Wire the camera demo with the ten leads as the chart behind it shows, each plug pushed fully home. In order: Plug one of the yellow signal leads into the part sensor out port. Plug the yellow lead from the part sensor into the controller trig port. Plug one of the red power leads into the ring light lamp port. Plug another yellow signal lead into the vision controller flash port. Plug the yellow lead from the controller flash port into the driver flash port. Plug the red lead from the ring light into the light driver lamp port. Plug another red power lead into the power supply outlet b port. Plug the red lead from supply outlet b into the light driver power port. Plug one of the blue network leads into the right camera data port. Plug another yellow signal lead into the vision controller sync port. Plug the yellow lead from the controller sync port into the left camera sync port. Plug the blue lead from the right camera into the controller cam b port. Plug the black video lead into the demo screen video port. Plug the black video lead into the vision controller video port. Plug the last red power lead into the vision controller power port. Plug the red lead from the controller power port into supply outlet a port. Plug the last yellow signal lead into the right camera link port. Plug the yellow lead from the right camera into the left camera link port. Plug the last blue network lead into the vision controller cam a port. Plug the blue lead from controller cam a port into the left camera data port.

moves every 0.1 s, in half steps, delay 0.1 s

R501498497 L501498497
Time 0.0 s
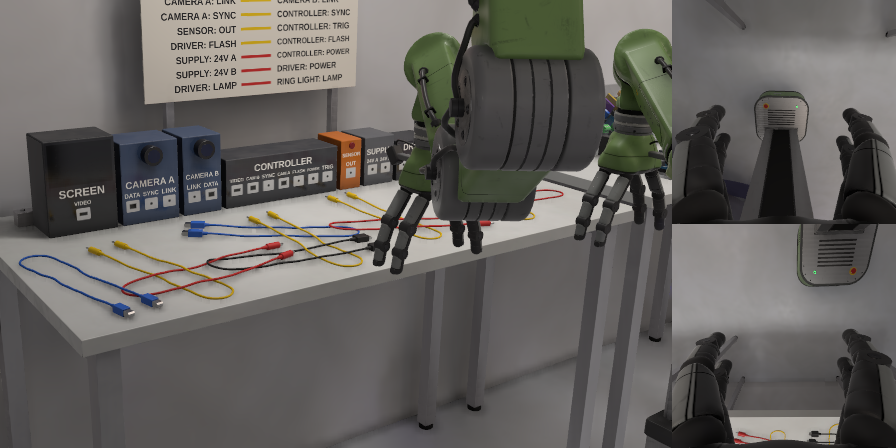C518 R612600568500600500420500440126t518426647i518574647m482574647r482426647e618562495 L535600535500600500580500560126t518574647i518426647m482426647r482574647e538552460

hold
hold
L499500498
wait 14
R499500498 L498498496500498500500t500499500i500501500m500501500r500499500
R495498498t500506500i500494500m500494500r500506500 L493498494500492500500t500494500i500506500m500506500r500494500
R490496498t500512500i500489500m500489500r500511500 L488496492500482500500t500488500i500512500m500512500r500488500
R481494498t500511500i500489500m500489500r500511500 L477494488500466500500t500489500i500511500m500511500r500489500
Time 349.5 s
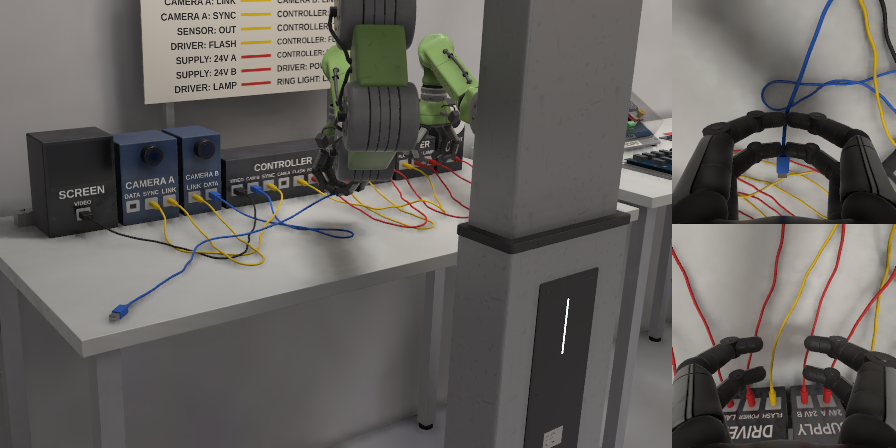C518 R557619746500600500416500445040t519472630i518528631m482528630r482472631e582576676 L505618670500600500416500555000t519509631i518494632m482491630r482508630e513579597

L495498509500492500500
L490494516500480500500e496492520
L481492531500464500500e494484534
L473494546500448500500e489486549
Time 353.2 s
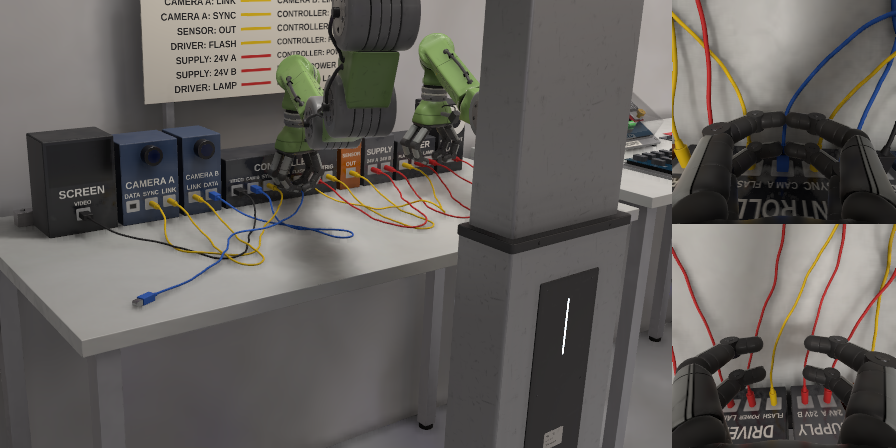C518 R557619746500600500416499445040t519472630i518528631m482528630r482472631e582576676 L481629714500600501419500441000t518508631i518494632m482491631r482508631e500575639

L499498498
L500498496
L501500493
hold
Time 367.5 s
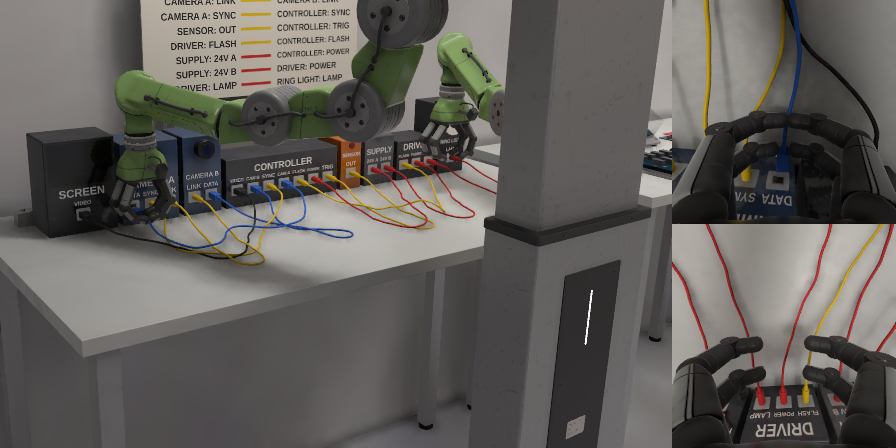C518 R569619755500600500416500445040t519472631i518528631m482528630r482472631e594577685 L409631659501600505421504438000t518509630i518497630m482487631r482513630e477569619

L503498505503502501500r500466469
L499498507
L497498508
L492496512501500502500t501476479
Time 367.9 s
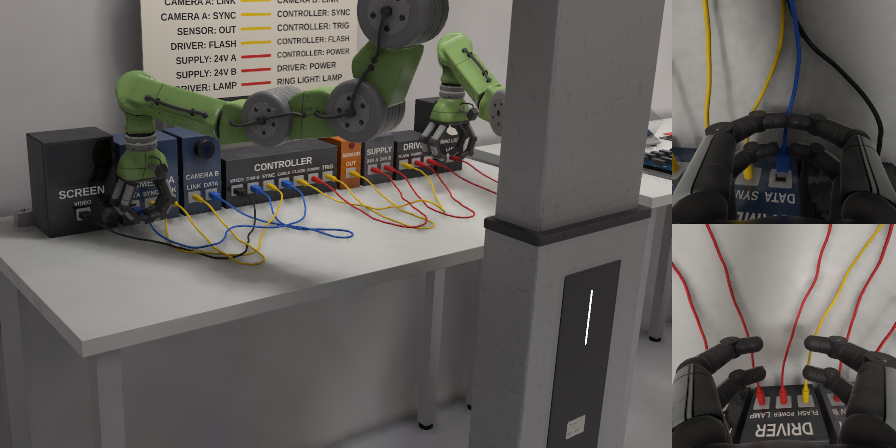C518 R569619755500600500416500445040t519472631i518528631m482528630r482472631e594577685 L409631659501600506420504440000t518509631i518497630m482487630r482513630e477569619

L490494518503500503500
L486492522
L484490523t499477480
L483490525t499477481
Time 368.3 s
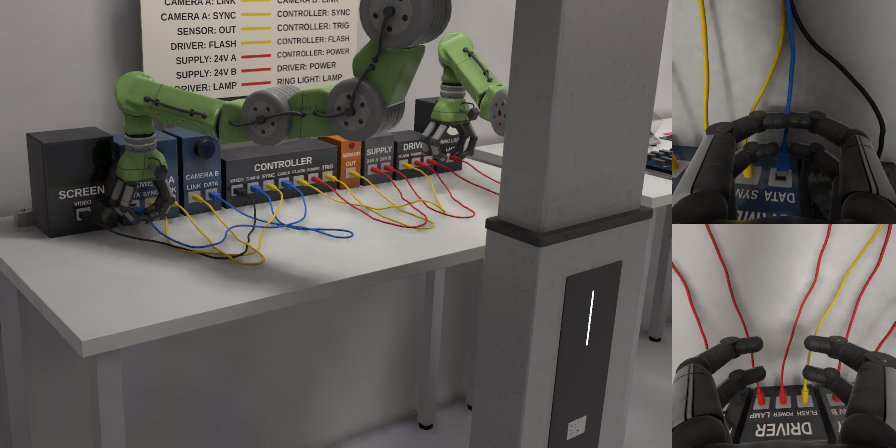C518 R569618754499600500416500445040t519472631i518528631m482528630r482472631e594577685 L409631660500600507420505440000t519508630i518497629m482487630r482513630e476569619

L481490526
L478488530i500532468
hold
L489498514t500477479r500466470
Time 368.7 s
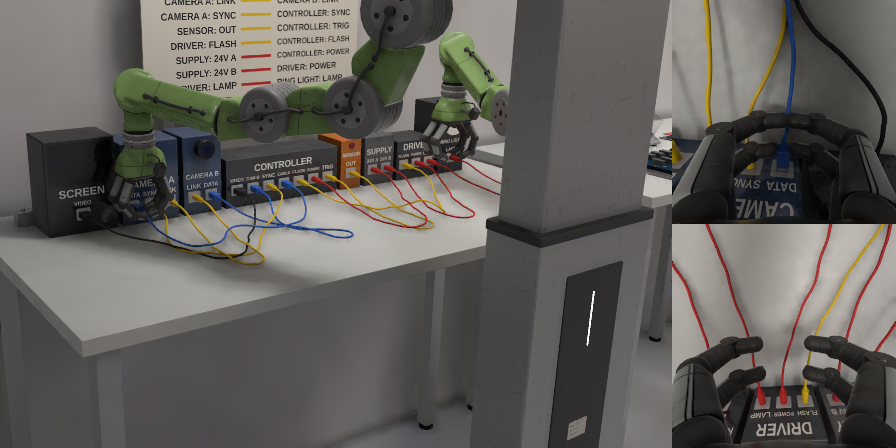C518 R569618754499600500416500445040t519472631i518528631m482528630r482472631e594577685 L407629662500600508420505440000t518508631i518497630m482487631r482513630e475568621

L496502506
L499504503
L501504502498498501500t501477480
L501506502
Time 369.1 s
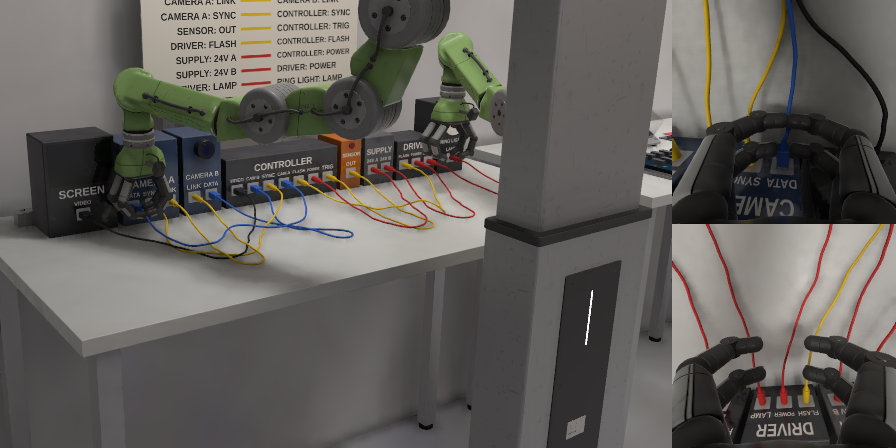C518 R569619755500600500416500445040t519472631i518528631m482528630r482472631e594577685 L407629663499600509420505440000t518509630i518497630m482487631r482513630e475568621

hold
L501504502
hold
Lt500477479
L499504503
L497502503i500532466
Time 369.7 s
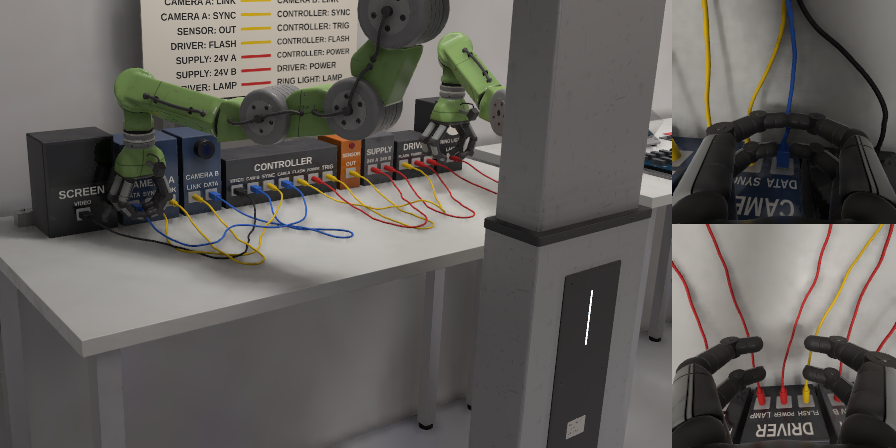C518 R569619755500600500416500445040t519472631i518528631m482528630r482472631e594577685 L407630663499600509420504440000t518508631i518497630m482487631r482513630e475569620

L494502507
L492500510
L489498514
L488498517
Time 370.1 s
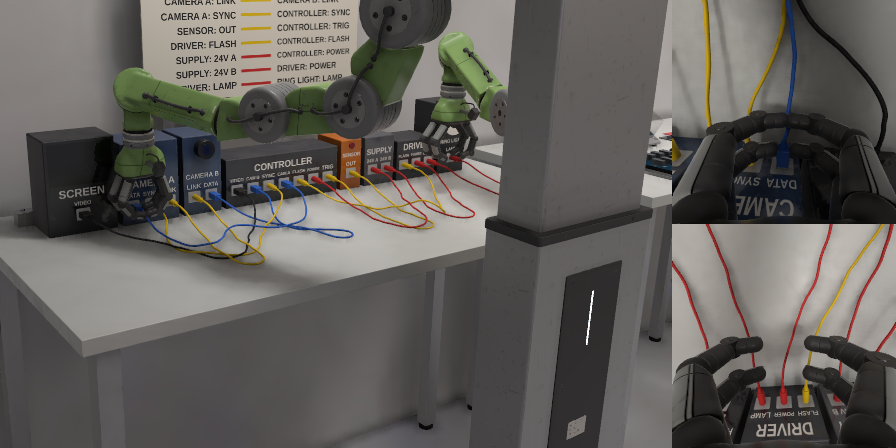C518 R569618755499600500416499445040t519472631i518528631m482528630r482472631e594577685 L407629663499600509420505440000t518508631i518497630m482487631r482513630e475568621

hold
L489498514
L493500508
L495502504
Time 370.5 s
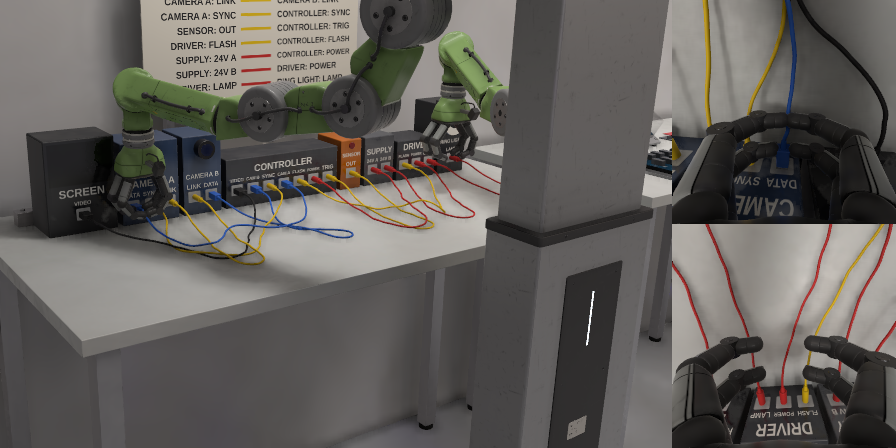C518 R569618754499600500416500445040t519472631i518528631m482528630r482472631e594577685 L407629663499600509420505440000t518508631i518497630m482487631r482513630e474568621

L499504503
L500504500
L500504500
hold
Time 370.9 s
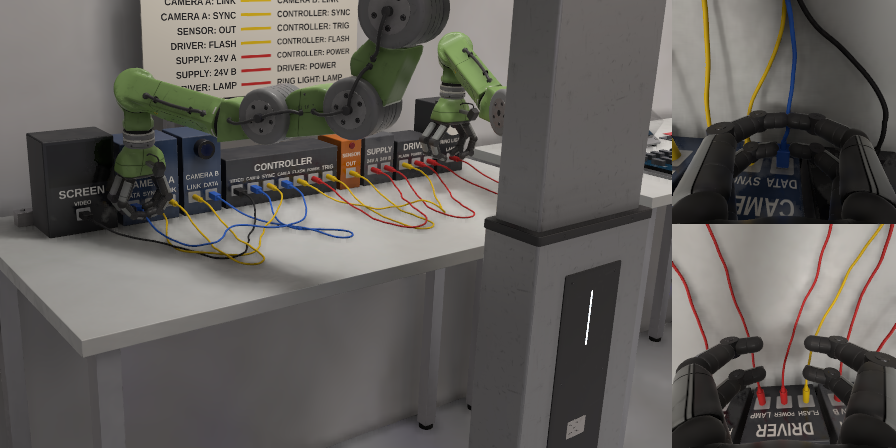C518 R569619755500600500416500445040t519472631i518528631m482528630r482472631e594577685 L407630663499600509420505440000t518508631i518497630m482487631r482513630e475569620

hold
L504504498
L507504492
L511504486
L517506479497500497500
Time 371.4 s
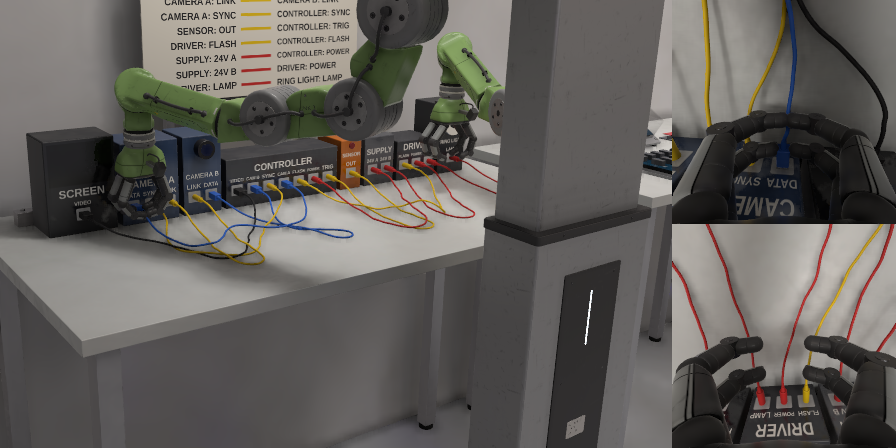C518 R569619755500600500416500445040t519472631i518528631m482528630r482472631e594577685 L407630663499600509420504440000t518508631i518497630m482487631r482513630e476569620

L518506476494500496500
L512504483
L506500493
hold
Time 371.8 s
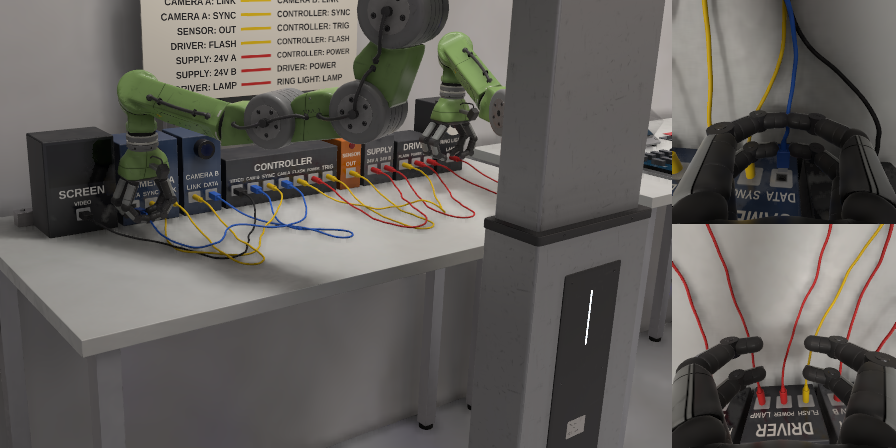C518 R569619755500600500416500445040t519472631i518528631m482528630r482472631e594577685 L410630659500600506420504440000t518508631i518497630m482487631r482513630e478570618

hold
L502498499
hold
hold
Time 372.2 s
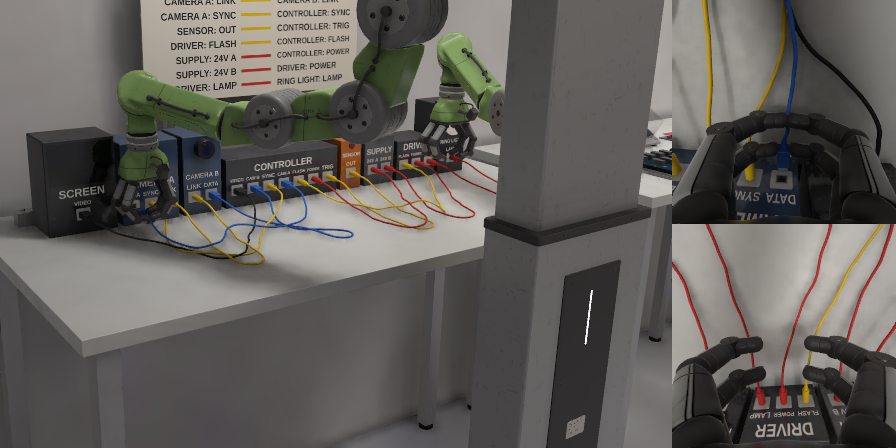C518 R569619755500600500416500445040t519472631i518528631m482528630r482472631e594577685 L410630659500600506420504440000t518508631i518497630m482487631r482513630e478570618

hold
hold
L504498498
hold
hold
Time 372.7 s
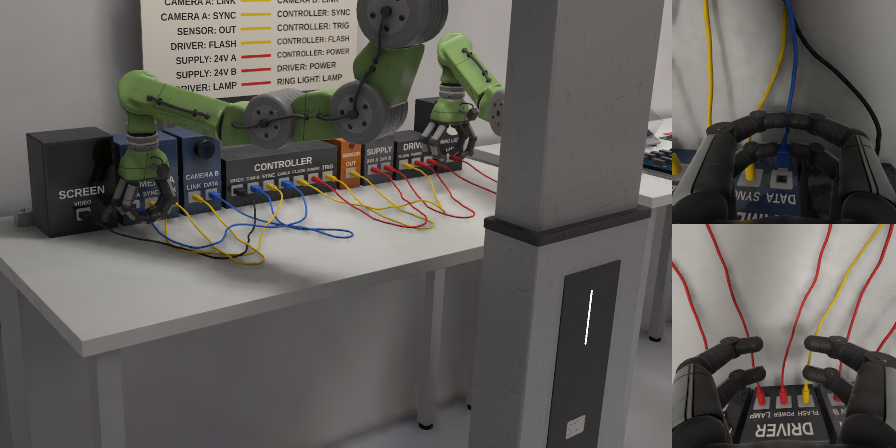C518 R569619755500600500416500445040t519472631i518528631m482528630r482472631e594577685 L410630659500600506420504440000t518508631i518497630m482487631r482513630e478570618

hold
L500496500
L498494501499500498500
L497492503499502498500
L496492506
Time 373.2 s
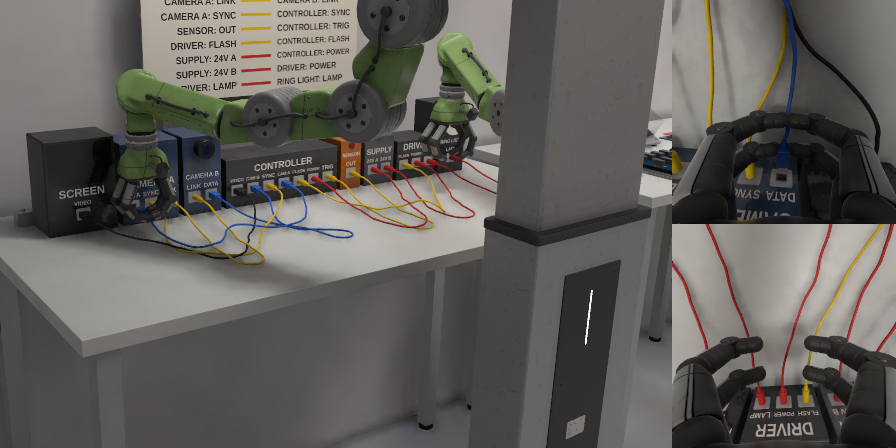C518 R569619755500600500416500445040t519472631i518528631m482528630r482472631e594577685 L410630659501600506420504440000t518508631i518497630m482487631r482513630e477569619

L496492506500502500500
L496496506
L495498509501500502500
L493502510503500503500
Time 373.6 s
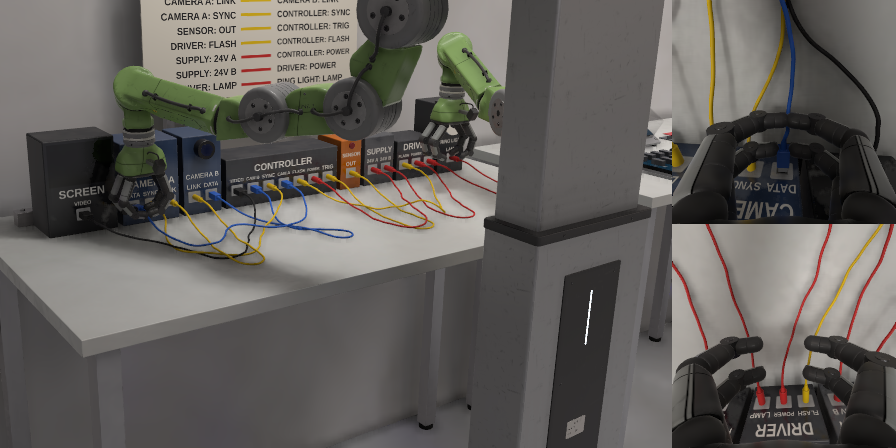C518 R569619755500600500416500445040t519472631i518528631m482528630r482472631e594577685 L408629661502600505419504441000t518508631i518497630m482487631r482513630e475568620

L492498510r500465469
L492498510
L491496513501500502500
L489494514
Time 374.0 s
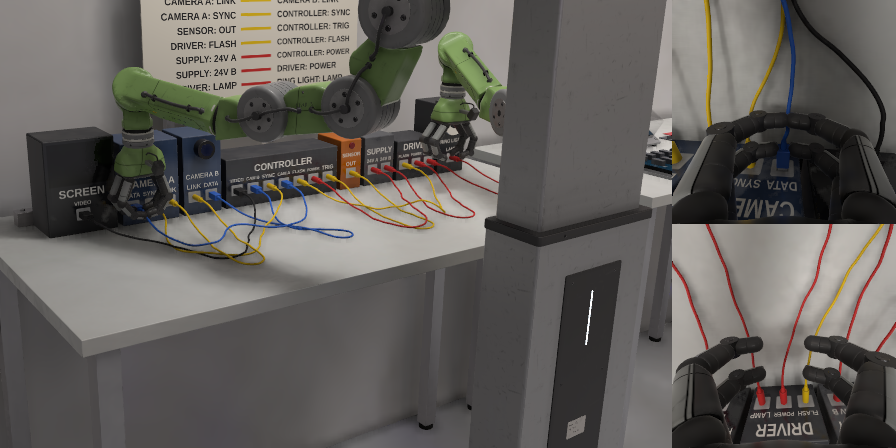C518 R569619755500600500416500445040t519472631i518528631m482528630r482472631e594577685 L407629662501600507419505441000t518508631i518497630m482487631r482513630e474568621

L489494514
L490494516
L493494510
L496496506
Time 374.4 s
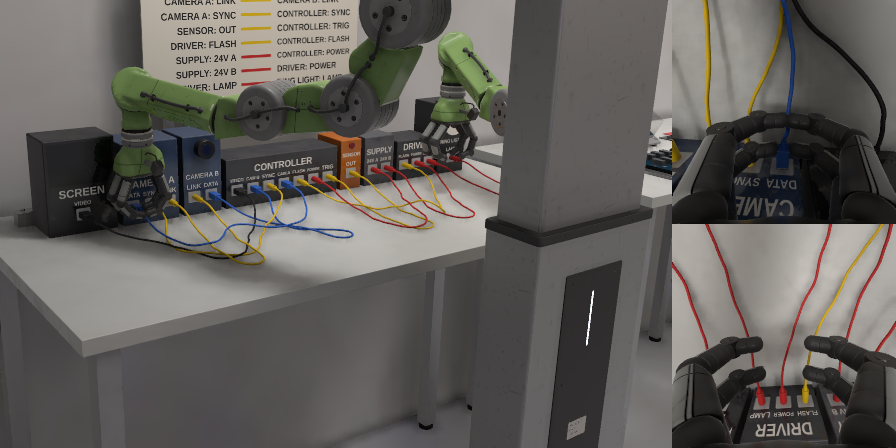C518 R569618755500600500416500445040t519472631i518528631m482528630r482472631e594577685 L407629662501600507419505441000t518508631i518497630m482487631r482513630e474567621

L499498503m500535468
L500500500
hold
L501500502
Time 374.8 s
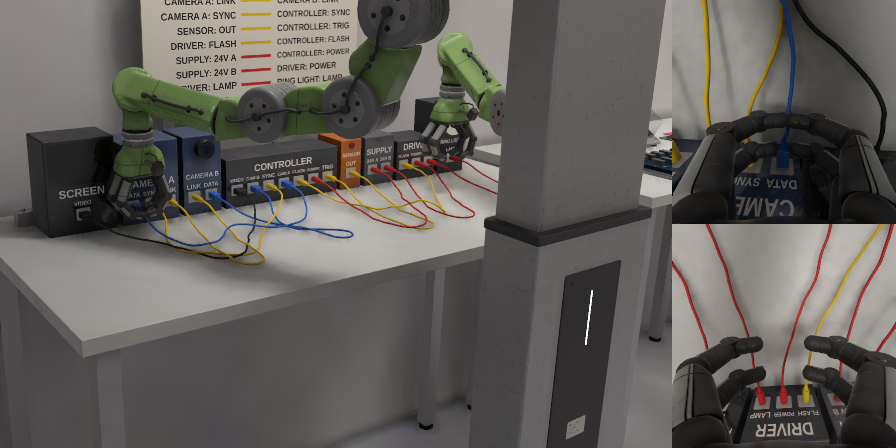C518 R569619755500600500416500445040t519472631i518528631m482528630r482472631e594577685 L407629662500600508419505441000t518508631i518497630m482487631r482513630e475568621

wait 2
L500498504
L498498505
L495496509
L492494512
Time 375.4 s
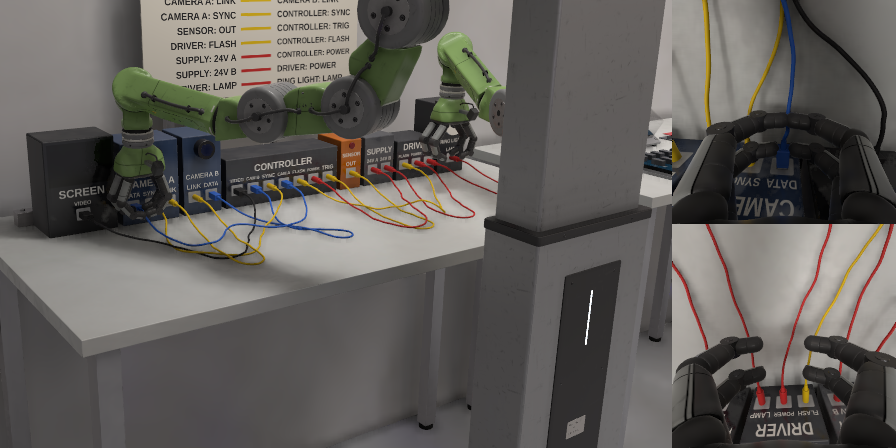C518 R569619755500600500416500445040t519472631i518528631m482528630r482472631e594577685 L407629662500600508419505441000t518508631i518497630m482487631r482513630e474568621

L490492516
L488492517
hold
hold
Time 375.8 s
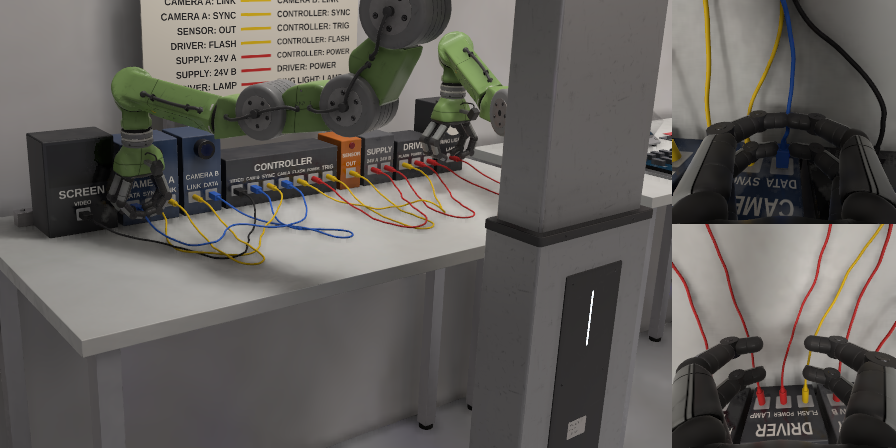C518 R569618754499600500416500445040t519472631i518528631m482528630r482472631e594577685 L407629663501600507419505441000t518508631i518497630m482487631r482513630e473567622

L495496509
L499496503
L502498499
L504500498
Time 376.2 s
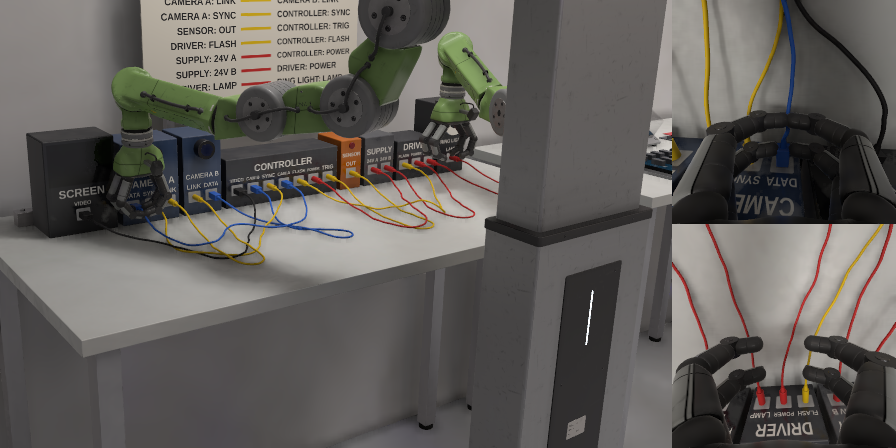C518 R569619755500600500416500445040t519472631i518528631m482528630r482472631e594577685 L406629663500600508419505441000t518508631i518497630m482487631r482513630e474568621

hold
hold
Li500532467m500534469r500466470
Lt501483485i500523478m500528478r500473479
Lt501498495i500503493m500511492r500490493
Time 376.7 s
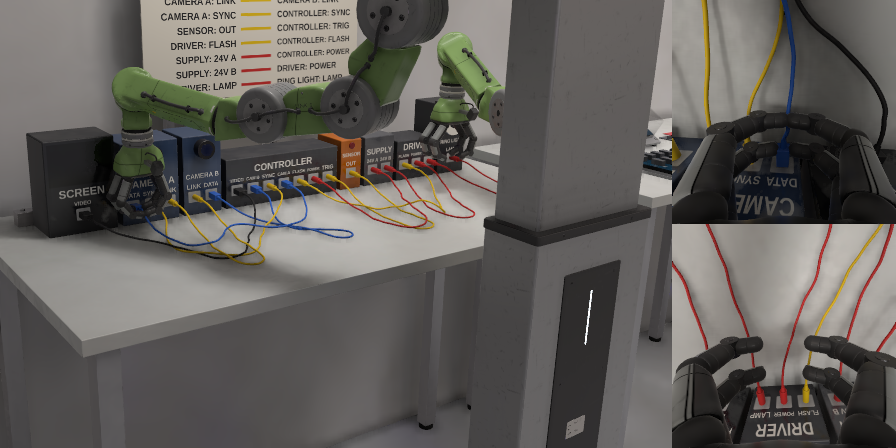C518 R569619755500600500416500445040t519472631i518528631m482528630r482472631e594577685 L407629663500600508419505441000t518508631i518497630m482487631r482513630e474568621

Lt500509500i500486500m500496499r500504500
Lt500510500i500484500m500494500r500506500
Lt500510501i500485502m500493500r500507500
Lt500504500i500493501m500494500r500504500
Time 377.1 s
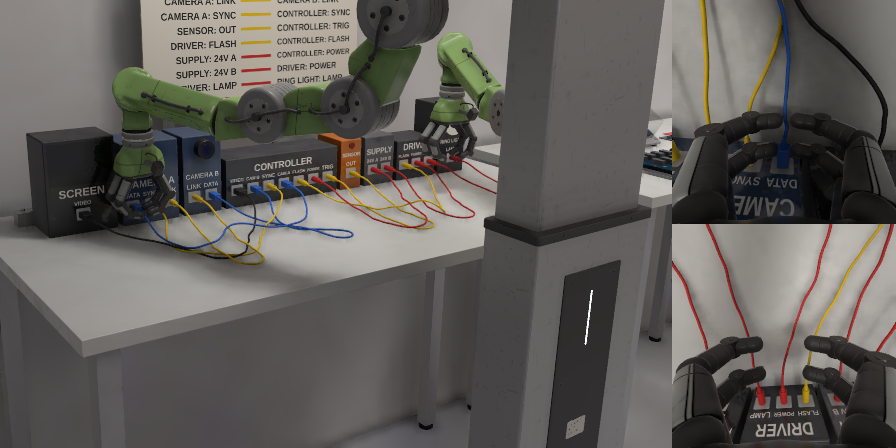C518 R569619755500600500416500445040t519472631i518528631m482528630r482472631e594577685 L407629663500600508419504441012t518515630i518487629m482485630r482516630e475568621

Li500499500m500495501r500501500
Lt500499500i500501500m500496501
hold
Lm500497501
hold
